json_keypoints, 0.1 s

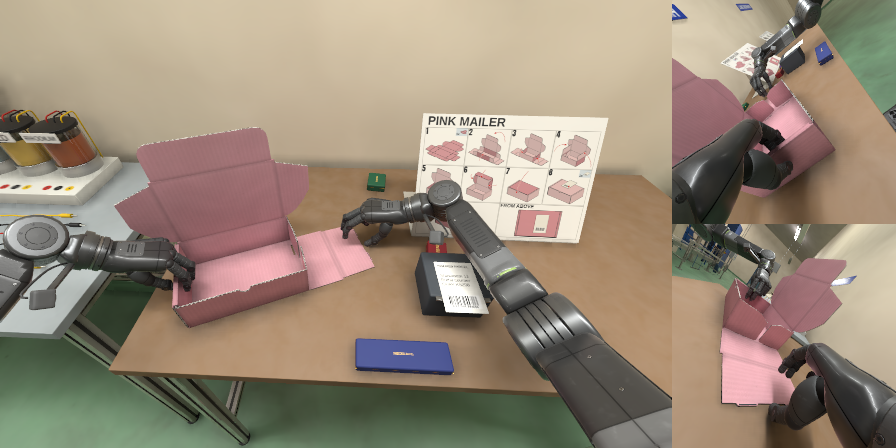R 578 -55 29, 6 47 -88, 11 87 47, 46, tips 14 17 124, 23 78 125, 6 78 125, -10 40 66, -21 39 59. L 423 320 50, 8 -18 -98, -32 93 -20, 3, tips 16 -44 123, 25 -62 125, 5 -62 124, -10 -44 57, -22 -41 51. Base. Head 0 42. Camera 87 0 544, 72 0 -69, 0 -100 0
{"right": {"points": [570.7, -110.6, 134.6, 574.3, -83.6, 13.1, 581.8, -25.6, 44.3], "thumb": [14.3, 16.5, 124.0], "index": [23.3, 77.6, 125.3], "middle": [6.5, 77.9, 125.4], "ring": [-10.2, 40.4, 66.0], "little": [-21.4, 38.5, 59.2]}, "left": {"points": [412.7, 342.1, 168.0, 419.1, 330.8, 48.2, 426.4, 309.3, 52.8], "thumb": [15.7, -43.5, 122.7], "index": [24.7, -61.6, 125.1], "middle": [5.4, -61.6, 124.1], "ring": [-10.0, -43.7, 57.4], "little": [-21.9, -41.5, 51.0]}, "base": [0.0, 0.0, 0.000], "head": [-0.001, 0.734]}

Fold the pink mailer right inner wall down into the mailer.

{"right": {"points": [568.7, -102.2, 131.3, 571.9, -76.0, 9.5, 579.7, -16.9, 41.1], "thumb": [15.1, 15.5, 124.3], "index": [23.3, 77.7, 125.3], "middle": [6.6, 77.7, 125.4], "ring": [-10.2, 40.4, 66.2], "little": [-21.0, 38.6, 58.7]}, "left": {"points": [413.0, 341.6, 155.6, 417.4, 329.1, 35.9, 423.8, 310.5, 39.8], "thumb": [20.3, -75.4, 103.9], "index": [20.8, -42.9, 117.4], "middle": [5.3, -45.8, 116.3], "ring": [-10.0, -43.1, 56.5], "little": [-21.4, -41.1, 51.4]}}
